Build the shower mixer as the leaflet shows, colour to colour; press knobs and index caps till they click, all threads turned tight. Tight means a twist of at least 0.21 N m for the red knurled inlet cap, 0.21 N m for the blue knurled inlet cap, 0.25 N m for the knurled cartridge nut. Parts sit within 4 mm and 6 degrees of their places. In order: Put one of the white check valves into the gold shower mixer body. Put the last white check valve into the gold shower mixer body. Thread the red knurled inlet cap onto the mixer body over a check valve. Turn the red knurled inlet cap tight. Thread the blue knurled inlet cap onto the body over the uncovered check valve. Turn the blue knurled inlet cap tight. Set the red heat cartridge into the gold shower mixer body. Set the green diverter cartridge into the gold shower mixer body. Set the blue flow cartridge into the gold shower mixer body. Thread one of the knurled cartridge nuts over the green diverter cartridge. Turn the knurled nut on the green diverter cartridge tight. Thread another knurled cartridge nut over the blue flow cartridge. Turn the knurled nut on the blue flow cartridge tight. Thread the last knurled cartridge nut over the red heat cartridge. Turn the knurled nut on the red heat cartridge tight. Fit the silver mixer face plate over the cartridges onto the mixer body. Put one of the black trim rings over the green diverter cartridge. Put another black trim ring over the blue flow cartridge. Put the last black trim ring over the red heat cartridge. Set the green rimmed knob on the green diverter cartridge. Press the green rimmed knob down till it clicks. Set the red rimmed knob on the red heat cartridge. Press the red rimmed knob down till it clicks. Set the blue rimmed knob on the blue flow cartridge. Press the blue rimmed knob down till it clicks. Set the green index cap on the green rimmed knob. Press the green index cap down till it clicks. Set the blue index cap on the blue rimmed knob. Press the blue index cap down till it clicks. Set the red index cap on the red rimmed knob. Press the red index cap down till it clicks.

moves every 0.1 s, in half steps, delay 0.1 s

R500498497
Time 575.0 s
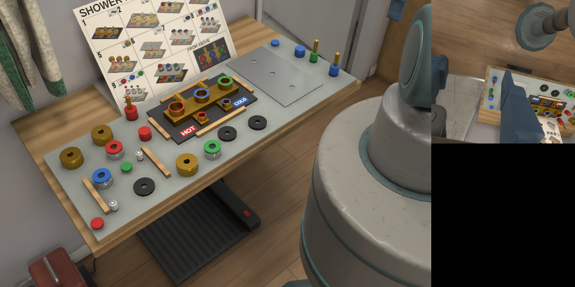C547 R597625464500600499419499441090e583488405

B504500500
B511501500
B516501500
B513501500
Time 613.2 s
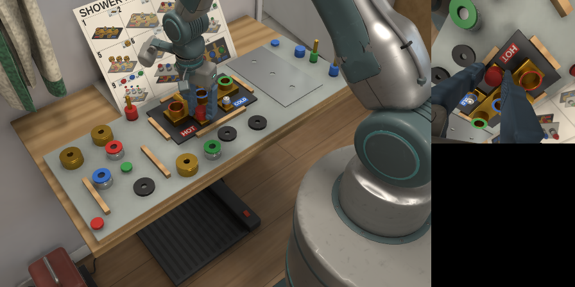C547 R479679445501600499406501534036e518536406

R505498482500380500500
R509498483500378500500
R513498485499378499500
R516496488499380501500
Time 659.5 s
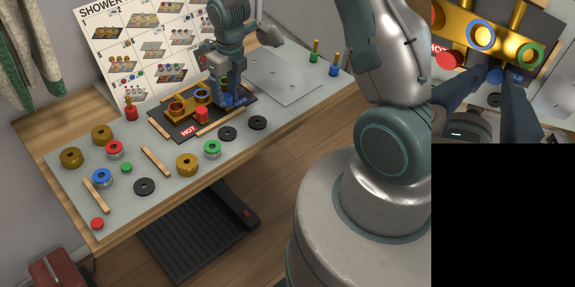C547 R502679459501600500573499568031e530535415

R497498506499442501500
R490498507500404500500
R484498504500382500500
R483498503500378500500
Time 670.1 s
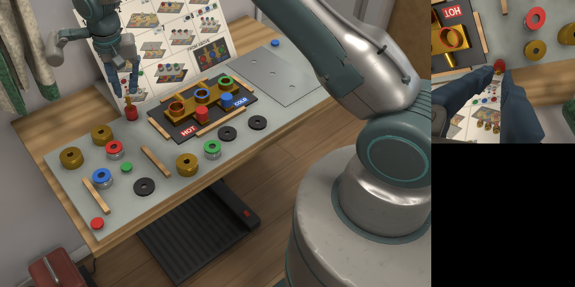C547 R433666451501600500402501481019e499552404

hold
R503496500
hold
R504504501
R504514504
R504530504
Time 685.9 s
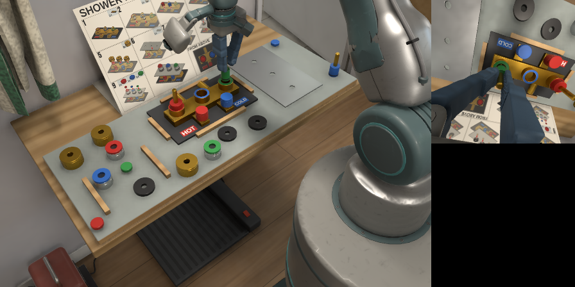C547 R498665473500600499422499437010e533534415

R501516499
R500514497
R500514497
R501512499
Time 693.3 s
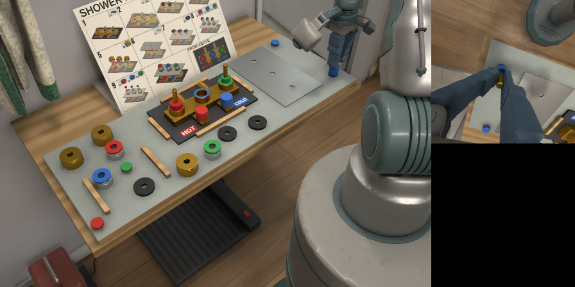C547 R576679492499600499425499434010e573541431

R452454482
R420456472
R396458464500502500500
R389460463
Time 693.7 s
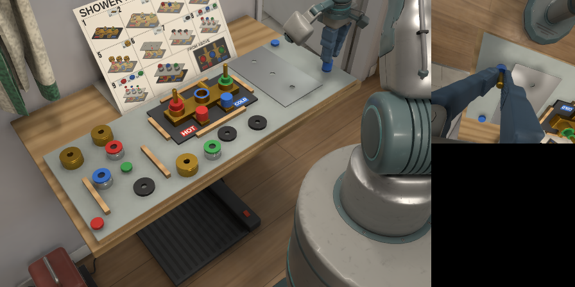C547 R568671489500600499425499434010e568535426

R389464460499502501500
R389466460
R389464463
R388464461
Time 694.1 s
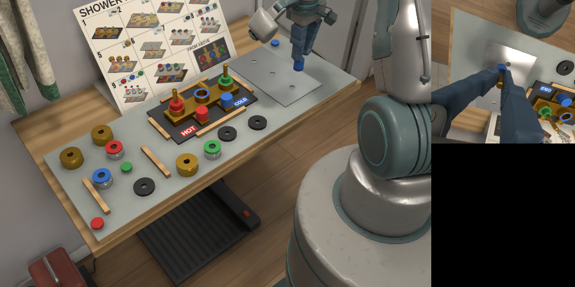C547 R545664481500600499424500435010e557530419

R388464461500502500500
R388464461
R389464463500502503500
R390464461
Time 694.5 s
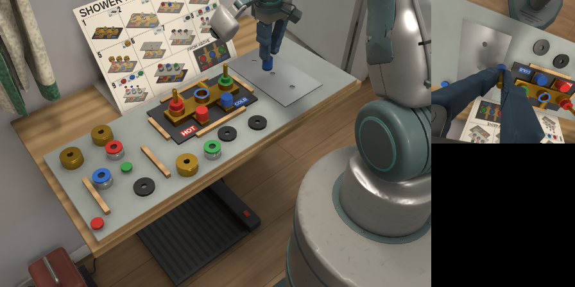C547 R520657473501600499423501436010e545526409

R388468461
R385470461
R388484461499502501500
R392502463
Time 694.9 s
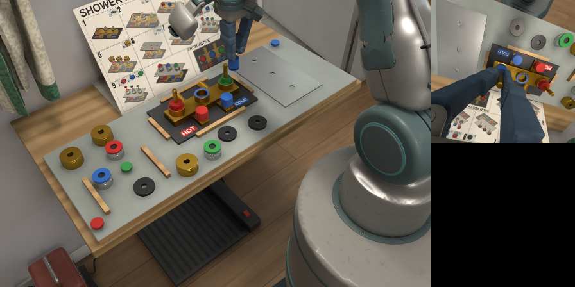C547 R500651466501600499423500436010e538525405

R416534470
R442556481
R473554490
R492534497
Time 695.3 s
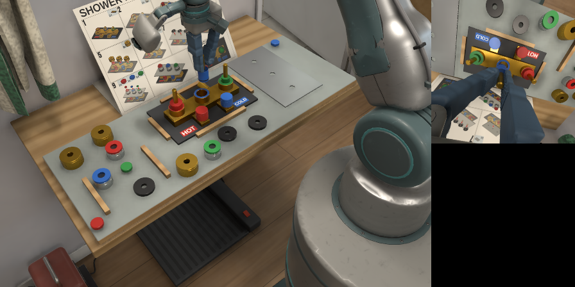C547 R482657460501600499422500437010e528530405

R501514499501500501500
R504504499
hold
hold
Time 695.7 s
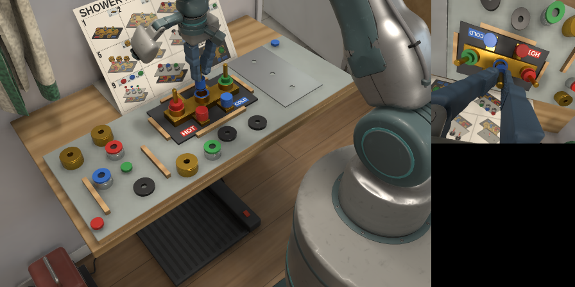C547 R481662460500600499422499437010e526532407

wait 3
R503500500
hold
R503498500
hold
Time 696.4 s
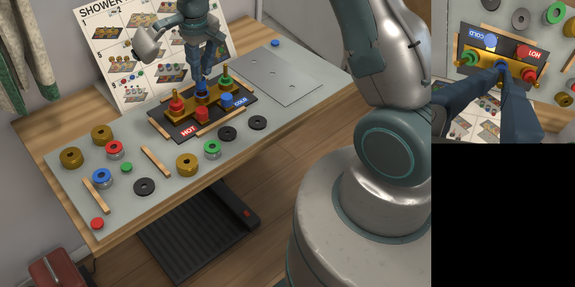C547 R482662460500600499422500437010e526532407

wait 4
R501508499
R501516501
R501522501
R500518500
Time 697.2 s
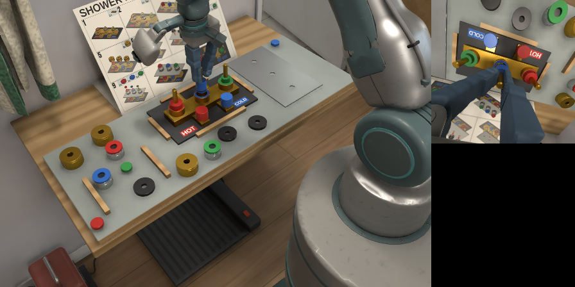C547 R482664460500600499422500437010e525533408

R501516499
R503514497
R501514499
R501514499
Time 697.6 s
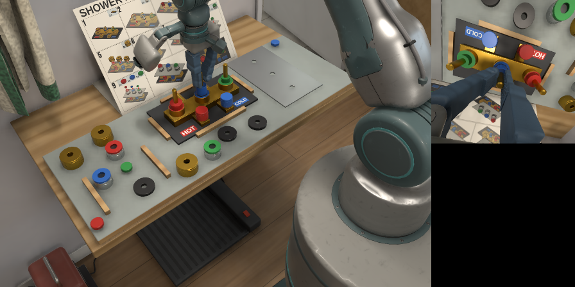C547 R482668460500600499422500437010e524535410

R501512499
R501510499
hold
hold
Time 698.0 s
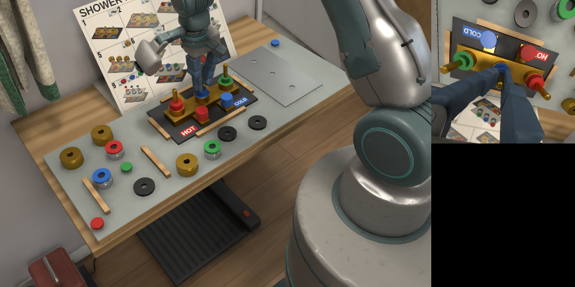C547 R482671460500600499422500437010e523536411

hold
hold
R501500499499500501510
R501500499499500501509
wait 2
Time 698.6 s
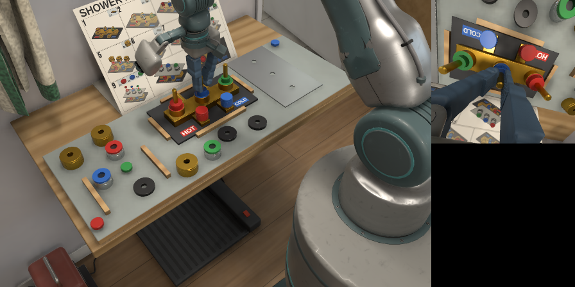C547 R482671460500600498422499437019e523537411

hold
hold
R500496497
hold
R499498496
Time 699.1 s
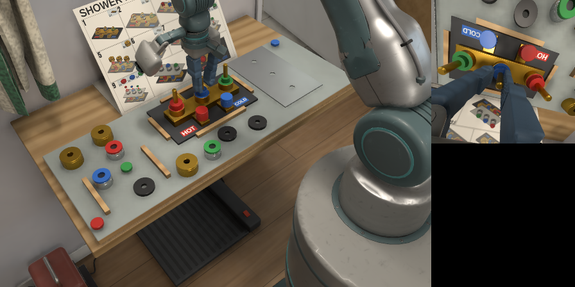C547 R481671460500600498422499437019e523537411

R500498497
hold
hold
R501480499
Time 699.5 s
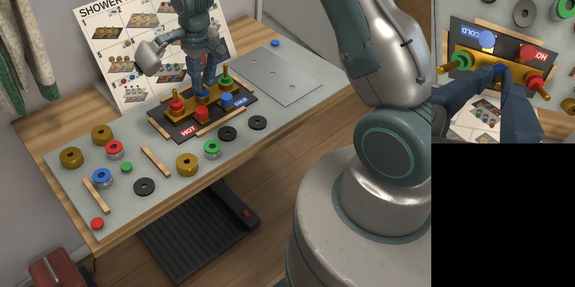C547 R481671460500600498422499437019e523537411

R501462499
R501438499
R502430493500498500540
R499444470500484500500
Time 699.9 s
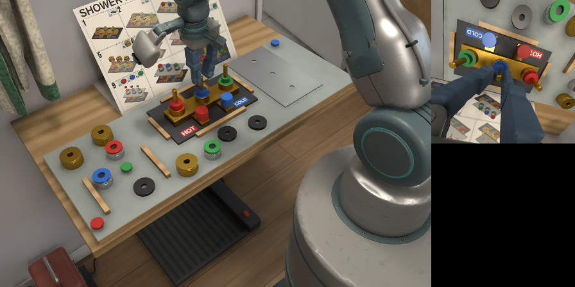C547 R481661459500600499422499437019e526531407

R497474442500466500500
R493504412500450500500
R493520395500438500500
R495528385500432500500
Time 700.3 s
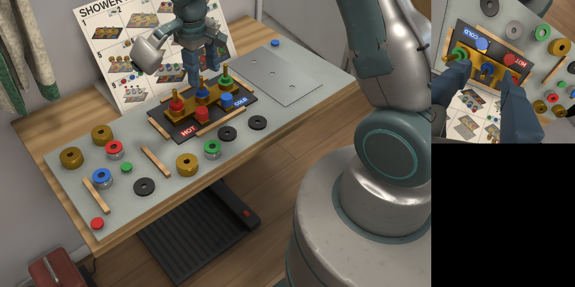C547 R480659447500600499441499419059e527527401

R498530385500430500500
R498530385499430499500
R496530387499430499500
R498530388499428501500
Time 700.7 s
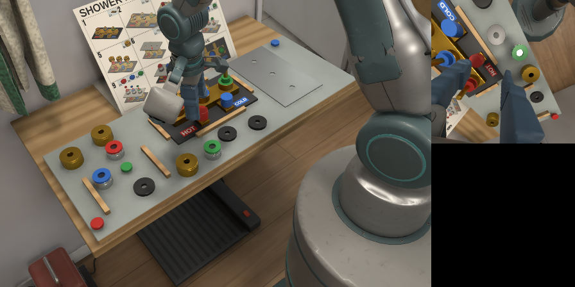C547 R480666424501600499487500401059e524524391

R499532392499430501500
R499534404499436501500
R497534422497448500500
R499530453497468500500
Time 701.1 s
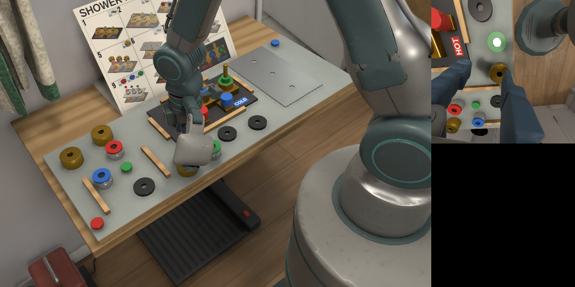C547 R479673403501600500535500406059e519524383

R502522479
R501512496500498500500
R501506499
hold
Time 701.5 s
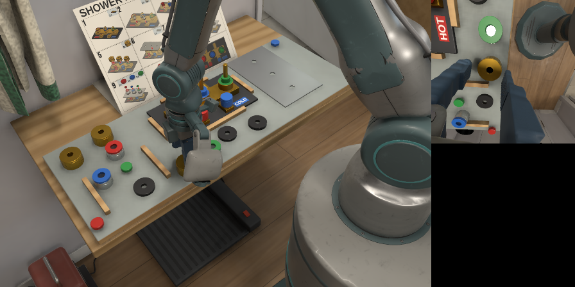C547 R479677399501600500544499410059e515526382

R503498500
hold
hold
R501510499
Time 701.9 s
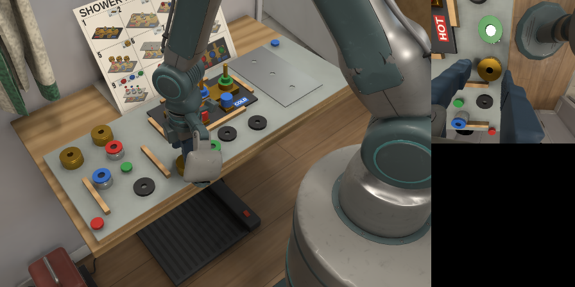C547 R479678399501600499544499410059e514527382

R501524499
R500534500
R501532501
R500522503
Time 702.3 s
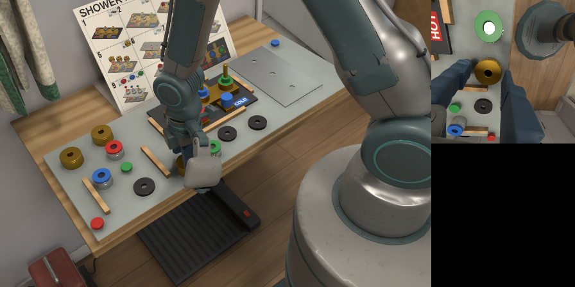C547 R479684399501600499544499410059e510531384

R501512504
hold
R503500500
hold
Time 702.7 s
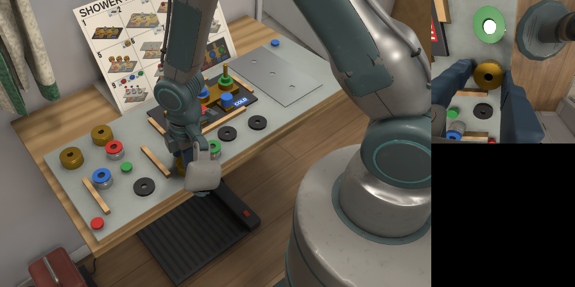C547 R479686399501600499544499410059e508532385

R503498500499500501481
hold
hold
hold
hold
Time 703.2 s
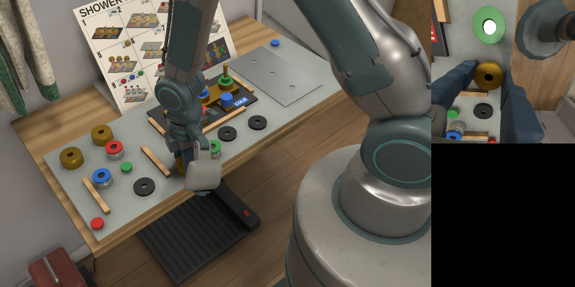C547 R479686400501600499544498410051e508532386

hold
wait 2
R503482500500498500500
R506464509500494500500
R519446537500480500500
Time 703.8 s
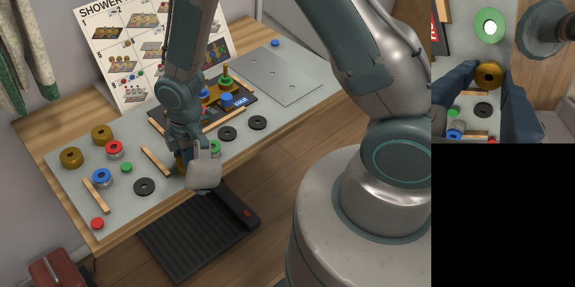C547 R479684400501600499545498410051e509532385

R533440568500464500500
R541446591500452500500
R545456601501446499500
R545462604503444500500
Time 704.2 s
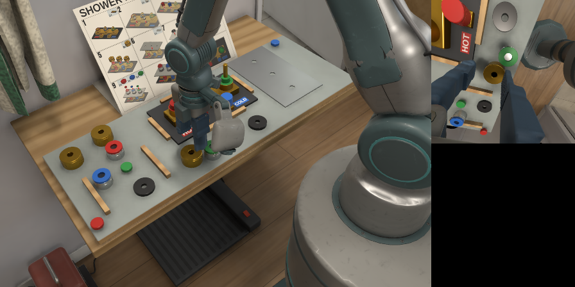C547 R486673417501600498570498429050e522525390

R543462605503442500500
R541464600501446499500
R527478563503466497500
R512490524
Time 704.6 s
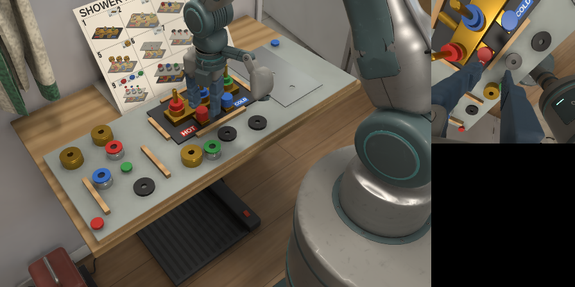C547 R493666435501600498590499457040e530524397

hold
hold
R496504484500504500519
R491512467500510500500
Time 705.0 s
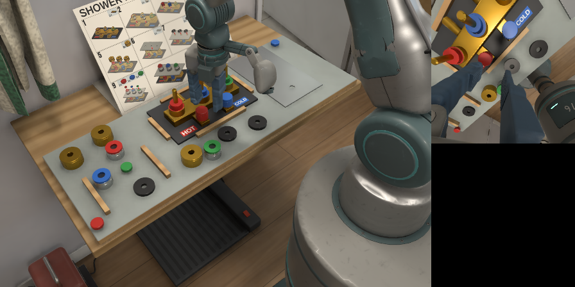C547 R493666435501600499590498457040e530524396

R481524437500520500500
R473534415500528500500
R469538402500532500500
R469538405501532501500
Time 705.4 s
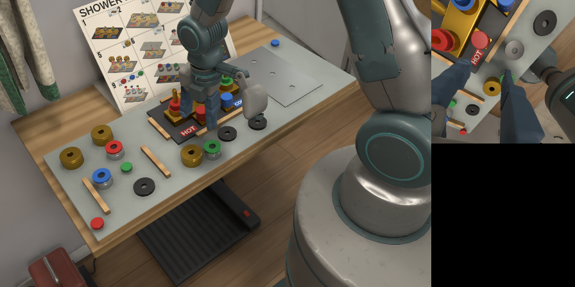C547 R489672422502600499583498444059e526524393

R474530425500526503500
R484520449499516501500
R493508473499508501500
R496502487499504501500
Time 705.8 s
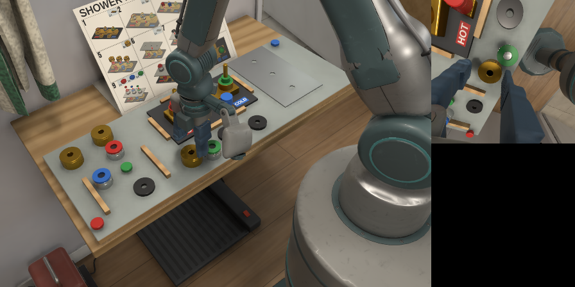C547 R484678408501600500573499432059e518527388

hold
R500498497
R501498499
hold
hold
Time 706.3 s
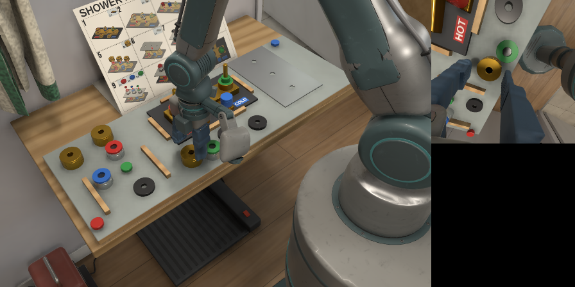C547 R484678407501600499572499431059e517527387

R503510500
R500524500
R500532500
R500528500
R500520500
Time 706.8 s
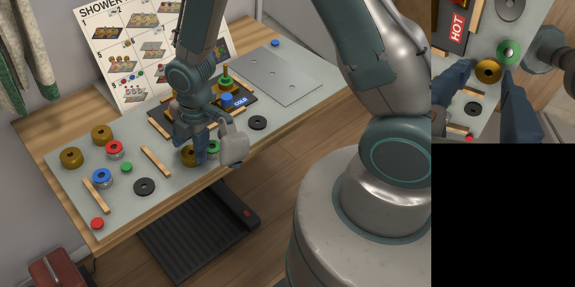C547 R483682407501600499572499431059e514530389

R499510501
hold
hold
R503498500500500500481
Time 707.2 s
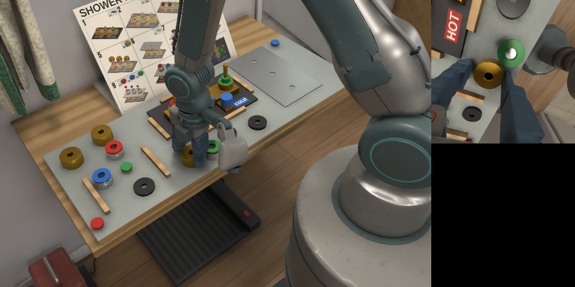C547 R483685408501600499572499431059e511532391

hold
hold
hold
hold
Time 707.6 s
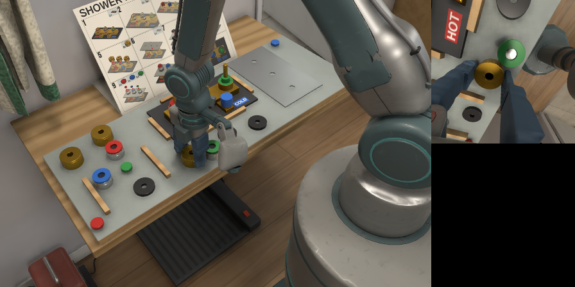C547 R483685408501600499572499431051e511532391

hold
R503482500
R504462501
R507434507500496500500
R511418520500490500500
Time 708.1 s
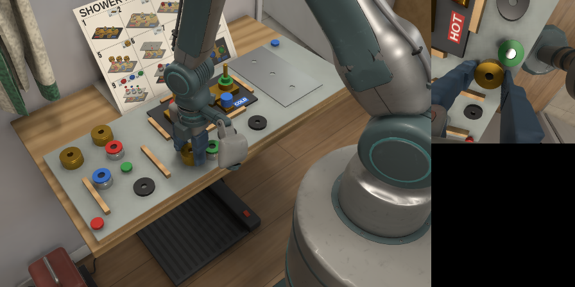C547 R483682408501600499572499431051e514530390

R522420551500476500500
R534434581500464500500
R539450601500456500500
R541460605503454500500
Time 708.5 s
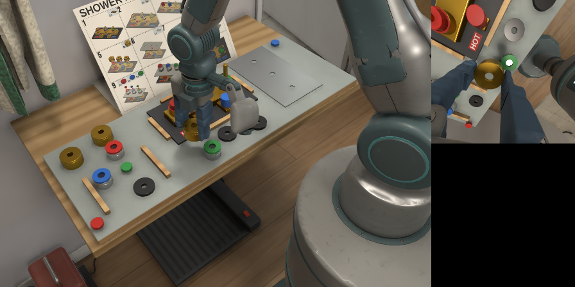C547 R486668417501600498582498443051e526522388

R541464605503452500500
R541464605503452500500
R539462607501452499500
R538462608501454499500
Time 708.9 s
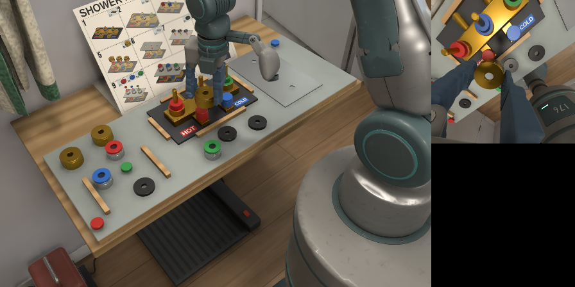C547 R494660438500600498596499473051e534522395

R536464610503452500500
R536468607503452500500
R533478604503454500500
R529492597503458500500
